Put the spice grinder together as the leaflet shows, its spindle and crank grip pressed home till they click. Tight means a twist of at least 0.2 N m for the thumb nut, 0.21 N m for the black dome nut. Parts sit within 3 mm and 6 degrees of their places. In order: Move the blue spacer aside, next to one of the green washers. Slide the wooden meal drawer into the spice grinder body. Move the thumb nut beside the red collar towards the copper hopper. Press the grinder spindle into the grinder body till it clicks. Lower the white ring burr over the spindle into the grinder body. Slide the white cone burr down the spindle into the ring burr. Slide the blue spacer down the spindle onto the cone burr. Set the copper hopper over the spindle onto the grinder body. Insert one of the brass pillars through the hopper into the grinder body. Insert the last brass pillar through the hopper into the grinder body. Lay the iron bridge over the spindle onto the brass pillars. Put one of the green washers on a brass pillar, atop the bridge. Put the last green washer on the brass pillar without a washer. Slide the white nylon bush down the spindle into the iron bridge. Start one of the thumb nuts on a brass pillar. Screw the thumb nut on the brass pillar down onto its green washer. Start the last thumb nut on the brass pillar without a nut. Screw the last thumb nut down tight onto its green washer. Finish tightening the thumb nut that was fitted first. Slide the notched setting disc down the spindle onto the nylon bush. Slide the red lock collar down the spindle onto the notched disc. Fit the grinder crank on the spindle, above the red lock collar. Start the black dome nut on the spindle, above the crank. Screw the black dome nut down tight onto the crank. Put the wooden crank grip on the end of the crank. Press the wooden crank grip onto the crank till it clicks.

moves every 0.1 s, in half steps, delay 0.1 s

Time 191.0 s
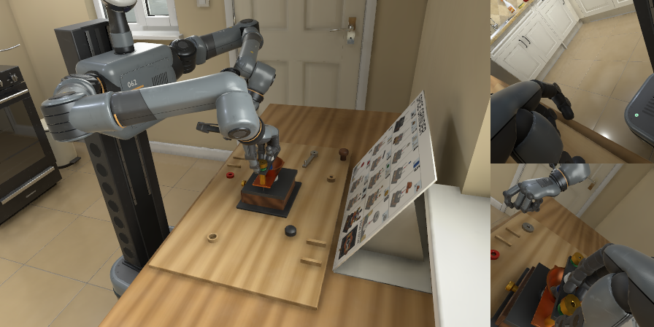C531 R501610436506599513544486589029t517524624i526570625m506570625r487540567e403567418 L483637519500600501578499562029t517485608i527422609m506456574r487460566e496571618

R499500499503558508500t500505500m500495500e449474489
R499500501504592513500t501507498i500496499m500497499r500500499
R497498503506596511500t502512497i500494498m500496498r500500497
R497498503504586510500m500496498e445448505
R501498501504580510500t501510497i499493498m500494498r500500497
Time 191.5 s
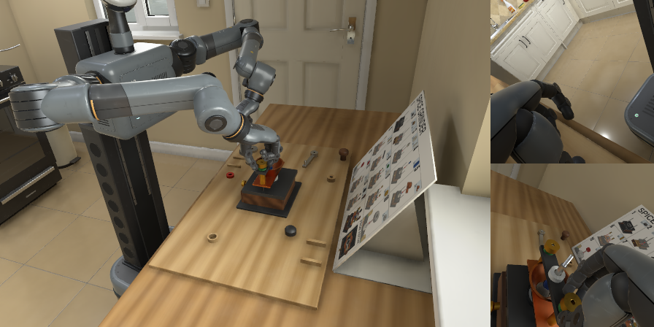C531 R501610436505599513592491537019t517530623i525566625m506566624r487540564e388557417 L483637519500600501578499562029t517485608i527422609m506456574r487460566e496571618

R501498501503578508500r500500497e477452514
R500498503503578508500r500500497
R499498501504578510500t501510498m500496499r500500497
R501498501504586510500
R501498501503592511500t502509498i500494499r500501497
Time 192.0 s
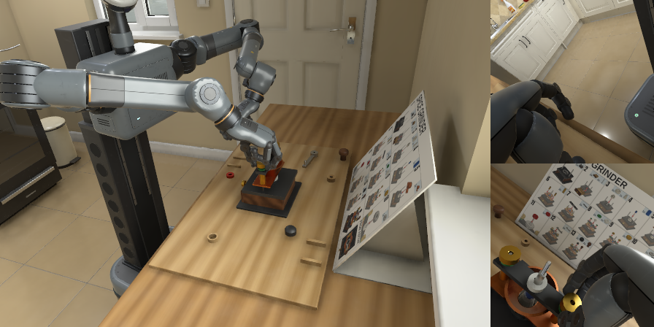C531 R501610436505599513594500465019t516530623i525565625m506565624r487540560e387548420 L483637519500600501578499562029t517485608i527422609m506456574r487460566e496571618

R501498501504602513500t502508498i500495499e557474522
R503500500506610514500t502507498i500496499m500497499r500501498
R503500500504614516500t501506498i500497499r500501498e591474542
R501498499506614517500m500498499r500501499
R501498499506614517500r500501500e598490557
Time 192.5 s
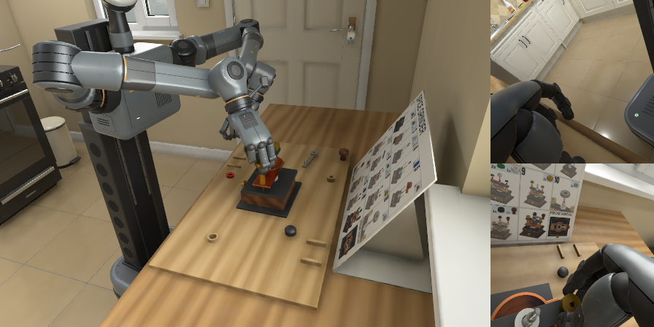C531 R502610436507599513531511405020t516528623i525564624m506565624r487542557e402543426 L483637519500600501578499562029t517485608i527422609m506456574r487460566e496571618

R501500499506616517500t502509498e597492567
R501498499506616517500t502512497i500497499m500497499
R501498499506614517500t503513497i500496499m500496499e587522563
R500502497507614518500r500500499e583516579
R500500497507614516500e577520584
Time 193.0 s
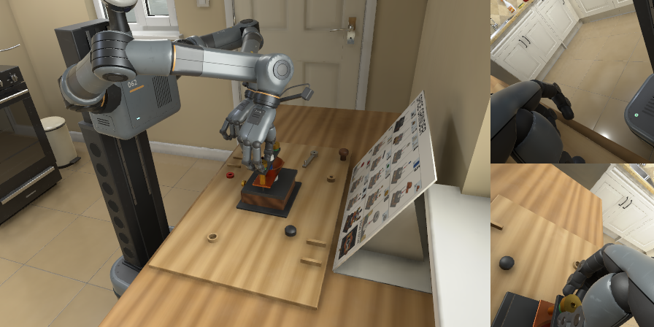C531 R502610436506599513424513436019t516528623i525564624m506565624r486543557e430544446 L483637519500600501578499562029t517485608i527422609m506456574r487460566e496571618

R500496500506580511500t503512497
R501498501503534506500
Rt502509498
Rt502508498
R500498500503500500500t502507498i500496499m500495498
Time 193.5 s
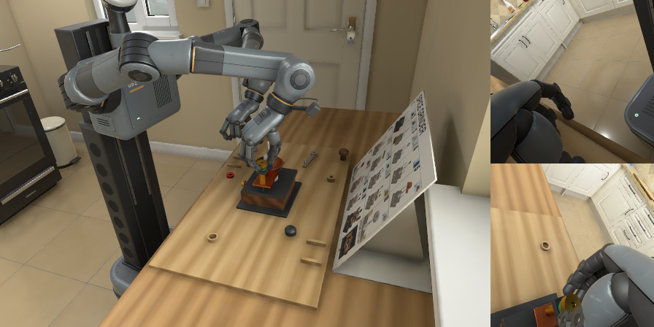C531 R502610436505599512406509468019t516529623i525565625m506566625r486543556e436548453 L483637519500600501578499562029t517485608i527422609m506456574r487460566e496571618

R500498500503494500500t501503499i500498499m500498499
R500498500501486499500t500500499i500501500m500501500
R500498500499456493500t500499500e476464490
R501500501496416487500t500499500i500502500m500502500
R499500504494392486500t500498500i500502500m500502500
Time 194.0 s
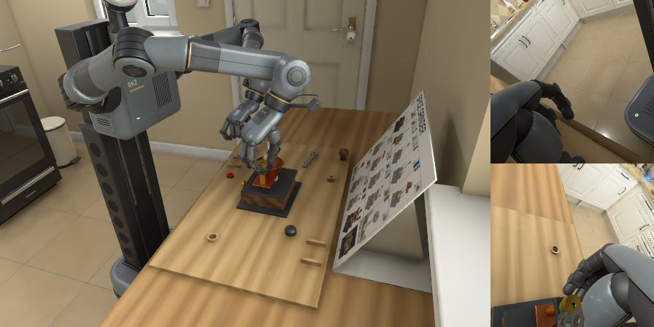C531 R502610435506599513422512438023t516528623i525566625m506568625r486543556e431541450 L483637519500600501578499562029t517485608i527422609m506456574r487460566e496571618

R496500504494386486500t500497500i500503500m500503500e423446461
R497500503494386486500m500502500
R497500503496386484500m500500499r500499502e411470448
R496502501496386484500m500499500
R496502501496386484500r500499505
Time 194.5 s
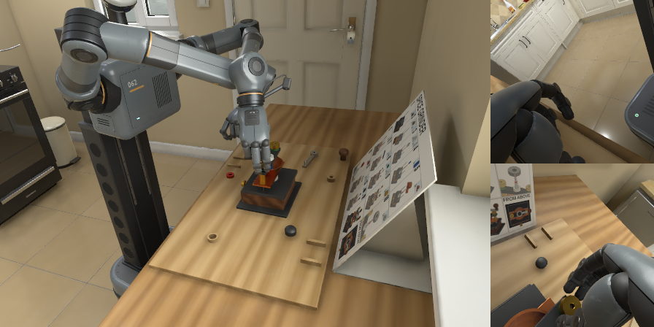C531 R502610436506599513507512401028t516525623i526569625m506570624r487542557e414532440 L483637519500600501578499562029t517485608i527422609m506456574r487460566e496571618

R496502501496386484500r500499505e408520443
R496502501496386484500i500501500r500499506
R497502500496394484500r500499505
R497500497496408487500t501499501e450526471
R499500496497418489500r500500502
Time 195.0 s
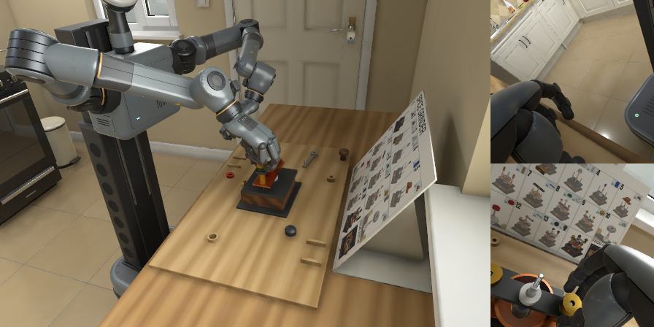C531 R501610437505599512589501454028t516525623i526570625m506570625r487540565e391537426 L483637519500600501578499562029t517485608i527422609m506456574r487460566e496571618

R500500497497422489500
R500502497499426490500e487560468
R500502497499426490500e498582462
R499502496499420490500e512594465
R499500496497414489500e531590474
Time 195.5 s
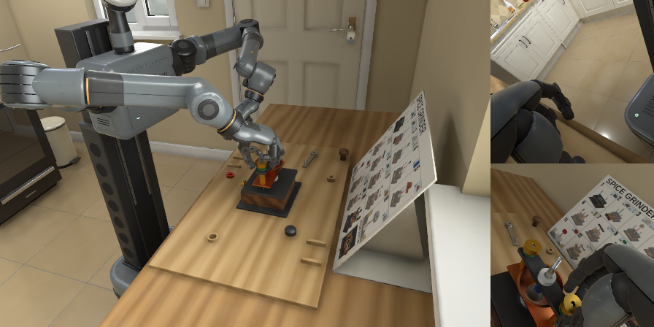C531 R501610436506599512594491532029t517524624i526570625m506570625r487540566e388554417 L483637519500600501578499562029t517485608i527422609m506456574r487460566e496571618

R499502496497406489500
R501502499497396489500
R501500501497406489500
R500502503500446494500
hold
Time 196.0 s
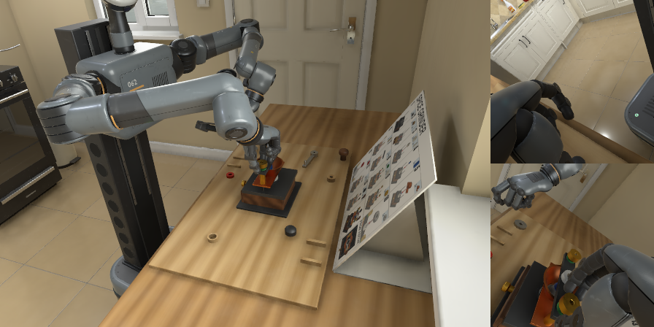C531 R501610436506599513544486588029t517524624i526570625m506570625r487540566e403568418 L484637519500600501578499562029t517485608i527422609m506456574r487460566e496571618

hold
hold
R500500500
Rt500503500i500499500m500498500
R500500500500506500500t500506500i500495500m500494500
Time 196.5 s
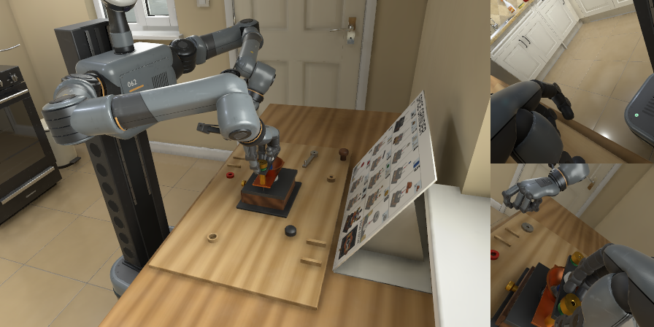C531 R501610436506599513544486589028t517524624i526570625m506569625r487540566e403568418 L483637519500600501578499562029t517485608i527422609m506456574r487460566e496571618

R499498499501516501500m500495500
R499500499501550507500t500502499i500498500m500499499e456474490
R499500501504586513500t500505498m500498498
R497498503504596513500t501510497i500497499m500496498r500500497
R497498503504590510500t501513496i500494498m500494498
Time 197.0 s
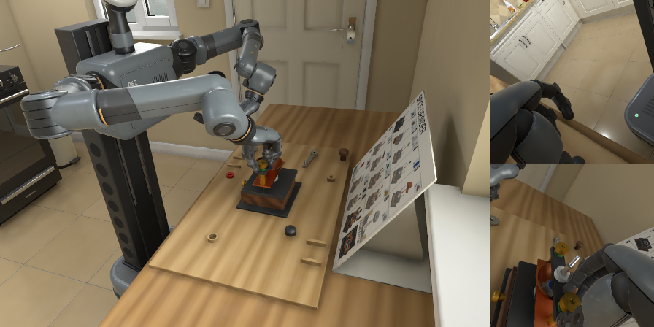C531 R501610436505599512584489554021t516529623i525567625m506566624r487540566e391561416 L483637519500600501578499562029t517485608i527422609m506456574r487460566e496571618

R500498503504582507500t502516495i499492497m500492497r500500497e460446509
R500498503504578507500r500500497
R500496503504576510500t503516495i499492498m500492497r500500497
R501496504504578510500t503517495i499491498m500491497r500500497
R503498503503586511500r500500497
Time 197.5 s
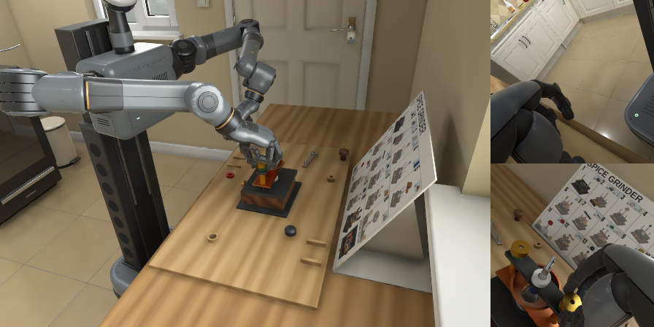C531 R501610436505599513599497483018t516530623i525566624m506565624r487541561e386551418 L483637519500600501578499562029t517485608i527422609m506456574r487460566e496571618

R503498503503594511500m500492498e537480514
R503498503504604513500t503516495i499493498m500493498r500501498
R503498503506610514500e575474529
R504498501504614516500t502514496i500494498m500495498r500501499
R506498500503616517500i500495499m500495499r500501499
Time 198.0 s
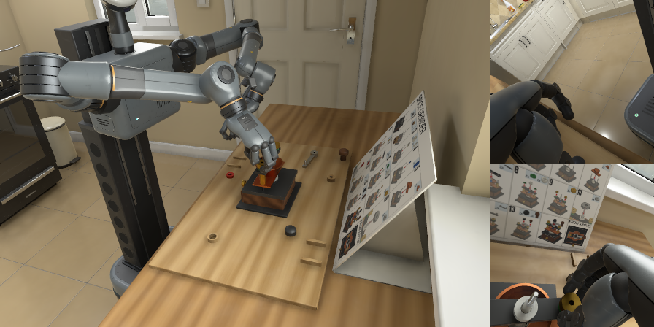C531 R501610436506599514543510410019t517529623i525565624m506564623r487542558e401546424 L483637519500600501578499562029t517485608i527422609m506456574r487460566e496571618

R504498499504616516500t502513496m500496499r500501499e599488556
R504498499504616516500i500496499r500501499e595488566
R503496497506614517500
R503498497506614517500t503513497i500497499m500496499e587506572
R501500496506616517500e584496591
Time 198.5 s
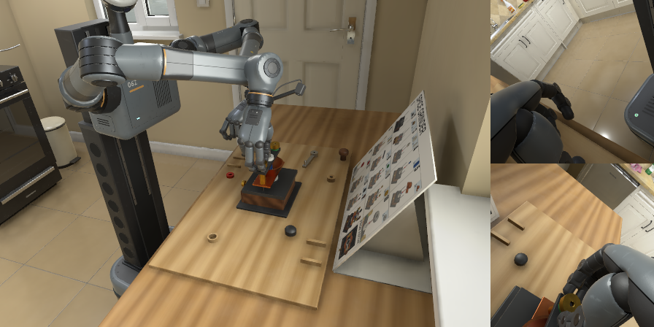C531 R502610436506599513441514420019t516529623i525565624m506565624r486543556e425545440 L483637520500600501578499562029t517485608i527422609m506456574r487460566e496571618

R501496496504616516500e580508596
R503496497504584510500
R503496497503538506500
R500498497501510501500
Rt503509498
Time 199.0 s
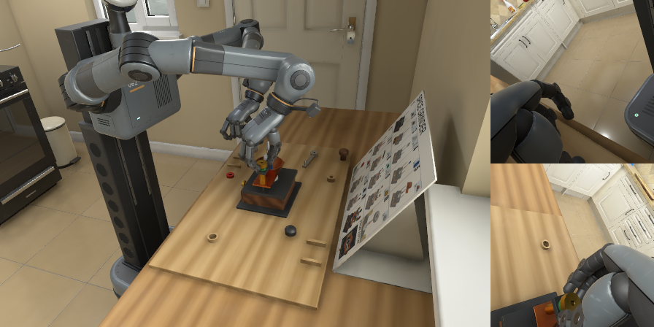C531 R502610436505599513406509468019t516531623i525566624m506566625r486543556e436548453 L483637519500600501578499562029t517485608i527422609m506456574r487460566e496571618

hold
R500498497500494500500t501504499i500498500m500497499
R500498497500488497500t499500500i500501500m500501500
R500498497499458493500t499499500e479466493
R501498499496418490500t500499500i500502500m500502500
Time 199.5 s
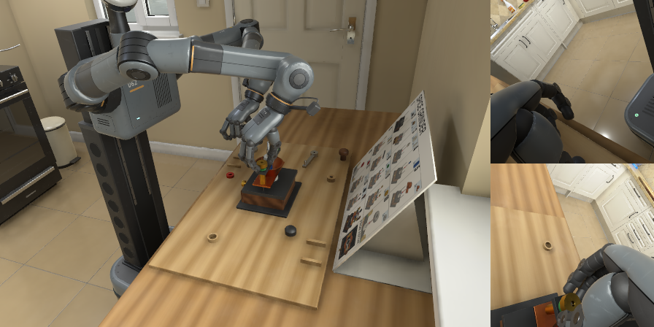C531 R502610436506599513408511461021t516529624i525567624m506567625r486543556e436547452 L483637519500600501578499562029t517485608i527422609m506456574r487460566e496571618

R499498501494394486500t500498500i500503500m500502500
R496498504494388486500t500498500i500502500m500502500e423442461
R496498504494386486500i500499500
R497500503494386486500t500499499e412468450
R497500503496386484500i500498500
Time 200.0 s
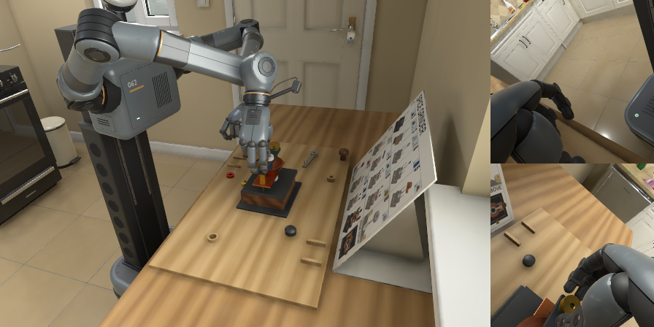C531 R502610436505599512494513401026t517526624i525568624m506570625r486543556e414532441 L483637519500600501578499562029t517485608i527422609m506456574r487460566e496571618

R496500501496384484500e405500440
R496502501496384484500
R496500501496386484500t500499501r500499502
R496500499496396484500i500501500r500499505e428532457
R497500497497410486500t500499500i500501500r500499505
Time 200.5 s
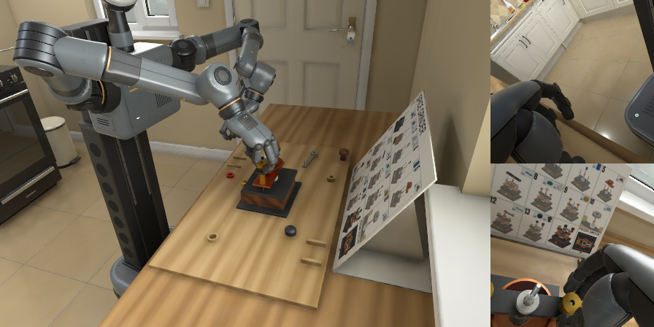C531 R501610437505599513583503445027t516525624i525568624m506570625r487542559e392536427 L483637519500600501578499562029t517485608i527422609m506456574r487460566e496571618

R499500499497418489500r500499503
R500498497497422489500
R501500496497426489500r500499501e487552470
R501502496497426489500r500499503e497576463
R499502496497422492500i500501500r500500504e510590465
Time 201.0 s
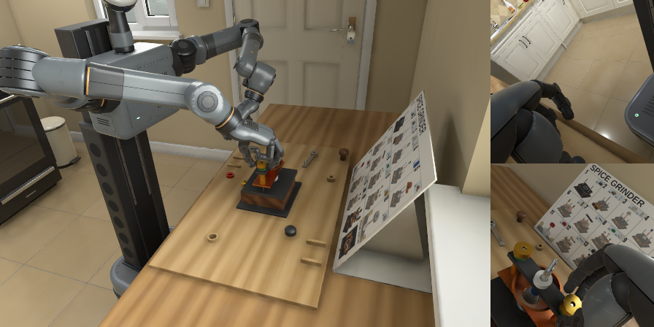C531 R501610437506599512599492514028t516525623i526569624m506570625r487540563e387548420 L483637520500600501578499562029t517485608i527422609m506456574r487460566e496571618

R500500497496416490500r500500503e528594472
R500500497497408489500r500500502
R500500497497398489500
R500500500497400489500r500500501
R501502501501436493500
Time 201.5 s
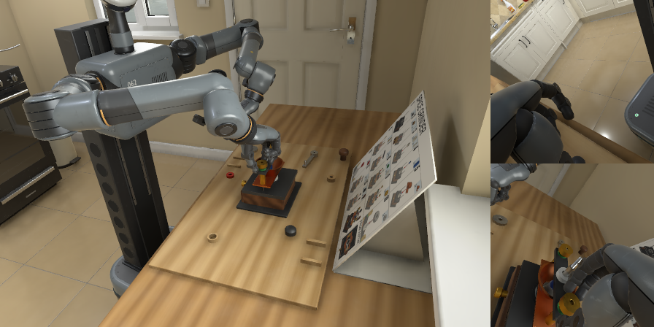C531 R501610435506599512552487584029t516525623i526570624m506570625r487540566e400567417 L483637519500600501578499562029t517485608i527422609m506456574r487460566e496571618

hold
R497498500
hold
hold
Rt500499500i500501500m500499499
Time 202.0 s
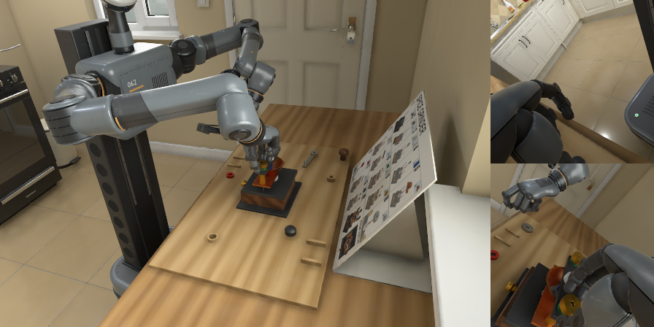C531 R501610436506599513544485589028t516525623i526570624m506570625r487540567e404568418 L483637519500600501578499562029t517485608i527422609m506456574r487460566e496571618

R500500500499506501500t500504500i500496500m500494499
R499500501500520503500m500495500e480488494
R499498501501558507500m500496500
R499498501504592513500t501503500i500499500e422456488
R497500503506598511500t502513497i500495499m500494498r500500498
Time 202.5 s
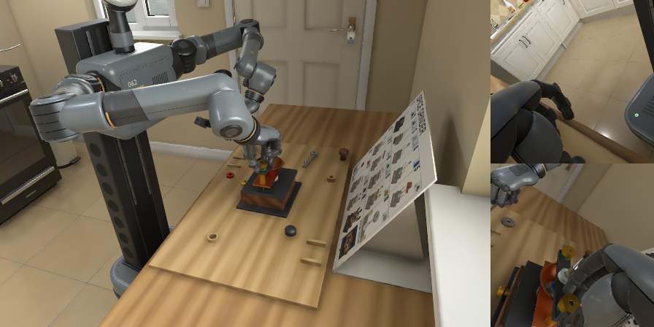C531 R501610436505599512575488565022t516527623i525566624m506566625r487540567e394563416 L483637519500600501578499562029t517485608i527422609m506456574r487460566e496571618

R497500503504588510500t503523492i499489497m500489495r500500497
R500500503504580510500t503522492m500488495e462448510
R501498501503578508500t503520494i499488497m500487495r500500497
R501498501503578508500t502518494i499490497m500489496r500500497
R500500503504578510500t502516495i499491498m500490497r500500497
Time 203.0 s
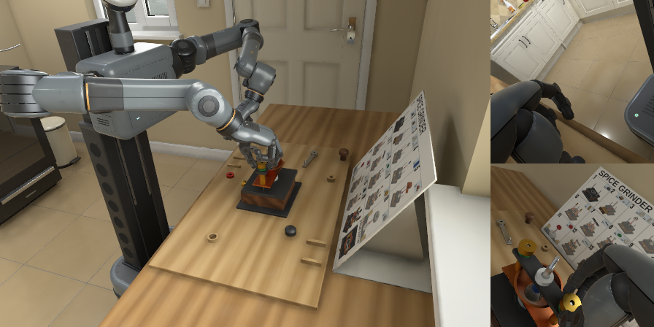C531 R501610436505599513600496495018t516530623i525564624m506564624r487540562e385551418 L483637519500600501578499562029t517485608i527422609m506456574r487460566e496571618

R500500503504586510500t502514496i500494498m500492497r500500497
R501500501504596513500t503510497i500495499m500494498e540480514
R501500501504606513500t503509498i500496499r500501497
R501500501504612516500t502508498m500495499e578474532
R503500500504614516500i500497499
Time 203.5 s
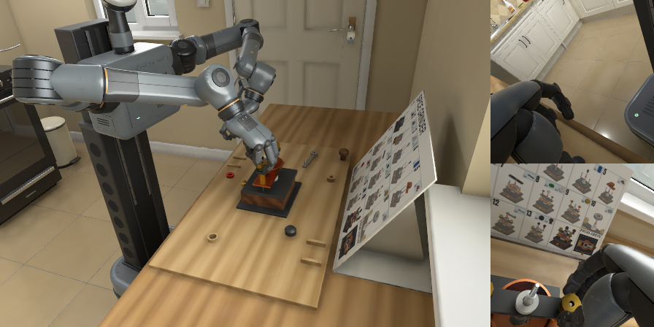C531 R501610436506599514557508418019t517529623i525565624m506565624r487541558e397546423 L483637519500600501578499562029t517485608i527422609m506456574r487460566e496571618

R503500500503614517500r500501499e599482550
R503500500506614517500e599486559
R503498500506616517500i500498500m500496499r500501499e595492566
R501498499506616517500
R501500499506614517500e584512569
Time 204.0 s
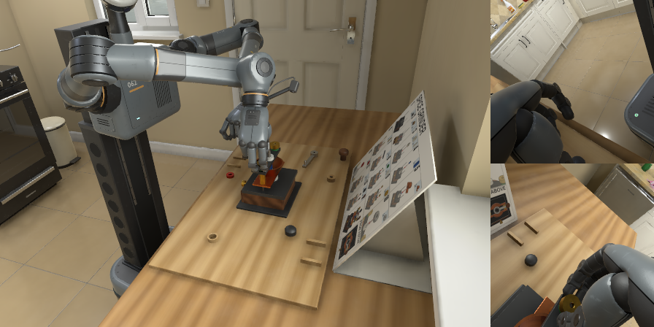C531 R502610436507599513455514412020t516528623i525564624m506565625r486543557e421544437 L483637520500600501578499562029t517485608i527422609m506456574r487460566e496571618

R499502499507614518500t502508498e581504586
R500498500507612516500i500499499e577510593
R501496501504576510500
R501498501501530504500i500498499
R500498500501506501500t501508498i500495499m500493497
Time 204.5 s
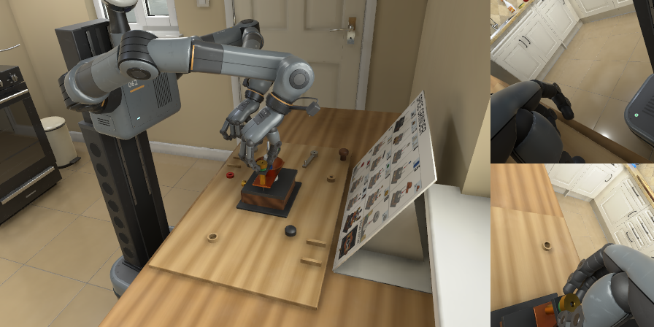C531 R502610436506599512406509467020t517530623i525566624m506566625r486543556e436546453 L483637520500600501578499562029t517485608i527422609m506456574r487460566e496571618

Rt501510498i500494499m500492497
Rt501511497
Rt501510498i500495499m500493497
R500498500501494499500t501504499i500498499m500497499
R500498500500484497500t500499500i500501500m500501500
R500498500496450493500t500498500i500501500m500501500e474462492
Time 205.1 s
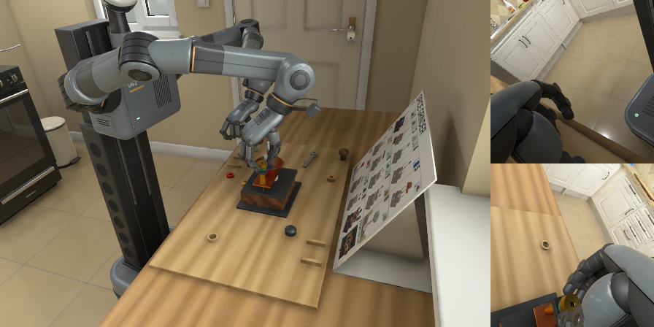C531 R502610436505599513406510467019t516529623i525565624m506566625r486543556e436547453 L483637519500600501578499562029t517485608i527422609m506456574r487460566e496571618

R500500500494412489500t500498500i500502500m500502500
R499498501494392486500t500498500i500502500m500502500e433434471
R497500503494386486500t500498500
R497500503494386486500
R497500503494386486500e412472447
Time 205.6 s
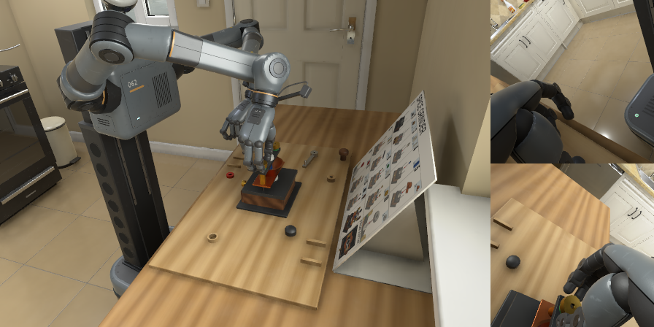C531 R502610436505599512467513406026t517526623i525568624m506569625r486543556e418532444 L483637520500600501578499562029t517485608i527422609m506456574r487460566e496571618

R499500501496386484500r500500501
R496502501496386484500t500499500m500501499r500499504e405504440
R496502501496386484500
R496502501496386484500i500501500r500499505e415530447
R496502499497398486500r500499505
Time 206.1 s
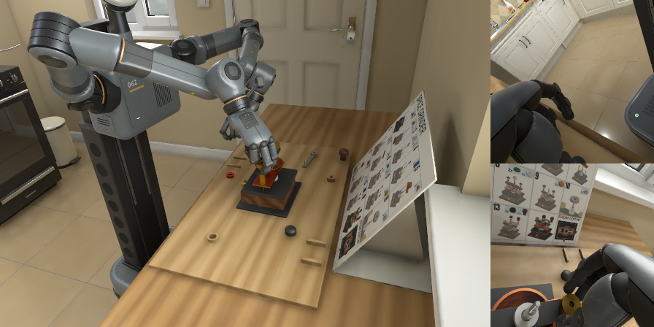C531 R502610437505599512559507420027t516525623i525568624m506570625r487542560e399532432 L483637519500600501578499562029t517485608i527422609m506456574r487460566e496571618

R497502497497412489500m500499500r500499505
R499500496497420489500t500499500
R501500496497426489500r500500502
R501500496499430490500e490554470
R500502497499430490500e497576463
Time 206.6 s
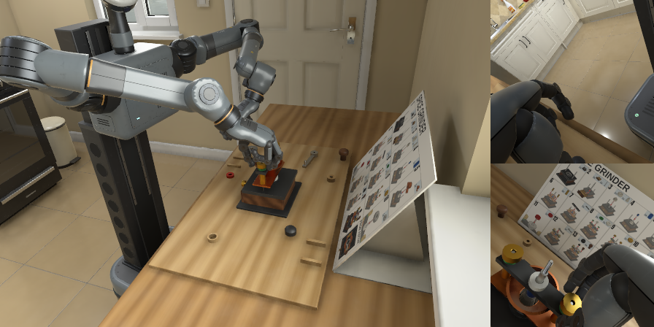C531 R501610437505599512600495496028t516524623i526569624m506569625r487541566e387544422 L483637519500600501578499562029t517485608i527422609m506456574r487460566e496571618

R499502496497422492500e508592463
R499500496496414490500e528594472
R499502496497406489500
R500502497497396489500
R501500501497402489500
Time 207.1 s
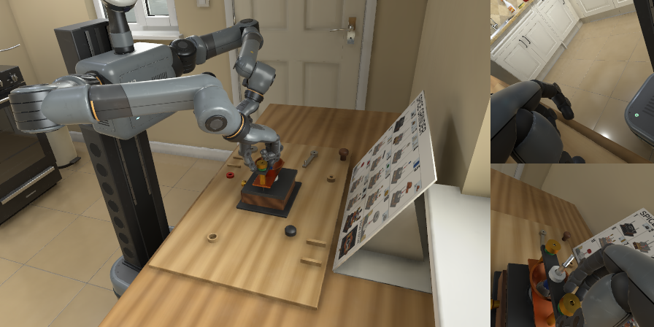C531 R501610435506599512573488568029t516524623i526569624m506569625r487541566e397565416 L483637519500600501578499562029t517485608i527422609m506456574r487460566e496571618

R500502503500442494500e555518515
R499502501501480499500
hold
hold
hold
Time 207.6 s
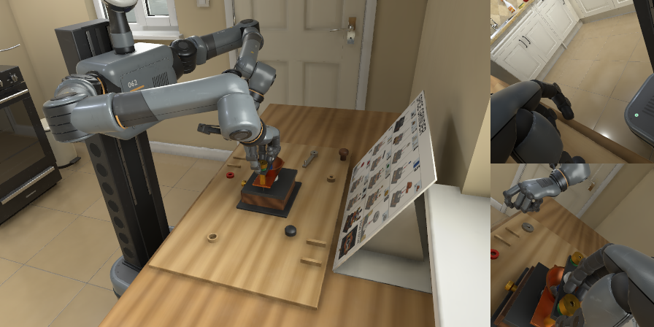C531 R501610436506599513543485589029t516524623i526569624m506569625r487541566e404567418 L483637519500600501578499562029t517485608i527422609m506456574r487460566e496571618

R500502500500508503500m500499500
R500502500500522506500t500504500i500496500m500495500
R500500500503560508500
R497498500503592511500t500504500i500496500
R496496501504596510500t501502500i500499500e426448495
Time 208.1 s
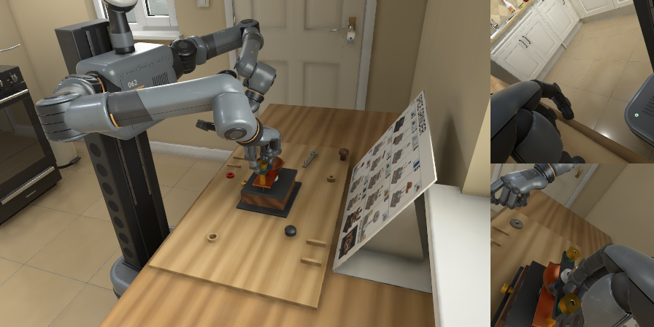C531 R501611436505599513569488572022t516527623i525566625m506565625r487541566e394563416 L483637519500600501578499562029t517485608i527422609m506456574r487460566e496571618

R499498501504588510500t501510498i500496499m500495498r500500498
R501500501504582510500t502517495i499491498m500490496r500500497e465448510
R500500500503578508500t502517494i499491497
R500498500503576508500t502517495i499491498m500490497r500500497
R501500501503578508500t502515496i499492498m500491497r500500497
